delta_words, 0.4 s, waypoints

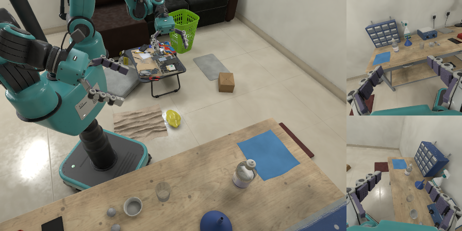R -128 405 435, 87 49 2, 5 -5 -100, 116. L 2 548 821, 29 35 -89, -95 -3 -32, 116. Camera 1679, 0 77 63, 100 0 0

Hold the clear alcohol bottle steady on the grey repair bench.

R right 56 down 42 near 29 tipaway 1 cw 2 tipleft 8 close 18 L right 50 down 33 near 99 tipaway 9 cw 1 tipleft 11
